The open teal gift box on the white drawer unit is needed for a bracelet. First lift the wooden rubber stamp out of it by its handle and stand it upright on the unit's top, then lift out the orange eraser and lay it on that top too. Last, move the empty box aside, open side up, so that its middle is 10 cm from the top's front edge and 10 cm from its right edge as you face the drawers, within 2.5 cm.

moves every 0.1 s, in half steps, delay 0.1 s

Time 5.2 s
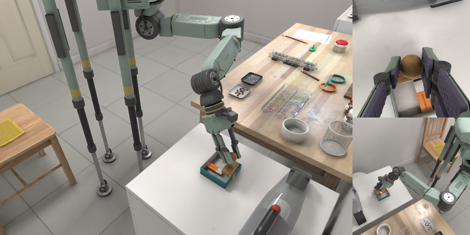C539 R542657394534578448416500446029e554603511

R508492499
hold
hold
R502500500
R510500499
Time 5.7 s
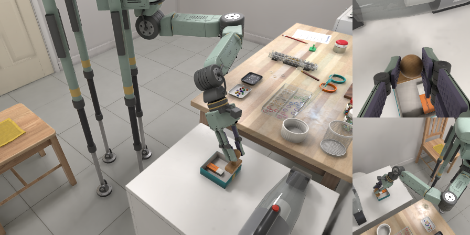C539 R544655394534578448416500446029e554602511

R524500499
R544498499
R562498497
R576502495
R584512494
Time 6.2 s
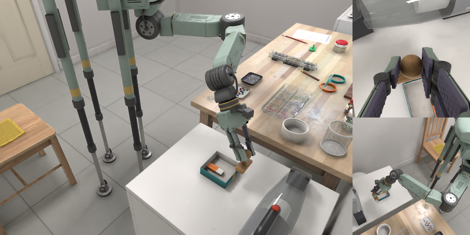C539 R554655393533578448416500446029e555602513

R570532498
R546548498
R520552500
R506544499
R500532500
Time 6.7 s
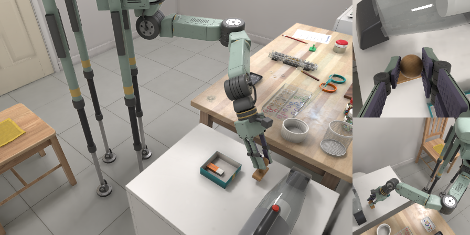C539 R567665393533578448416500446029e556608515

R498520500
hold
hold
R500502500
hold
R500502500500500500517
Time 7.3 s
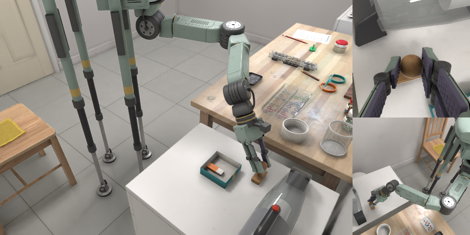C539 R567668393534578447416500446029e556611515

hold
hold
hold
hold
hold
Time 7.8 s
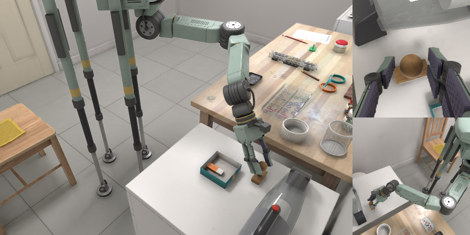C539 R567668393534578447416500446047e556611515

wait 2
R498488504502498502500
R493474509504494503500
R482454516507490505500e498458496
R466444522509486507500e495450493
R440458523513482510500e490462481
R410484521514480512492
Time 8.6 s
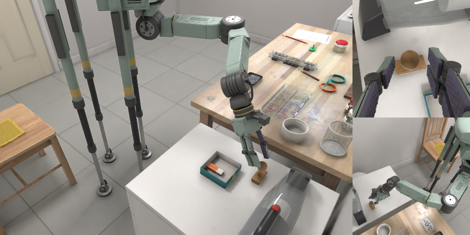C539 R564660396534581453420499440047e555604514

R395512517514480512500
R393522511514482512500
R404524509513484510500
R416522508511486509500
R440516505507488505500
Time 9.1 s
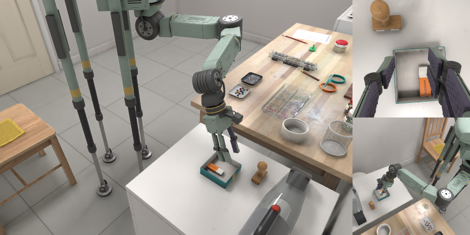C539 R539661400532589468431499428047e551601504

R464510504504492503500
R482504502
R494502501502500502500
hold
R500500500
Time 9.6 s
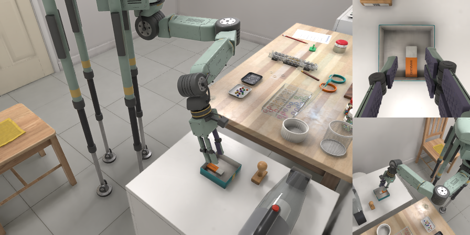C539 R530664401531591473435500424039e548602499

R500500500
R502510498
R505522495
R505536493
R505546493
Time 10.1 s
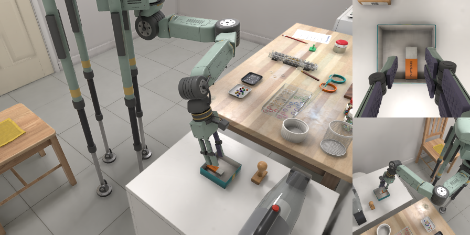C539 R531666400531591474435500424039e548603499

R503544496
R504538498
R502528500
R502518500500500500481
R500512500
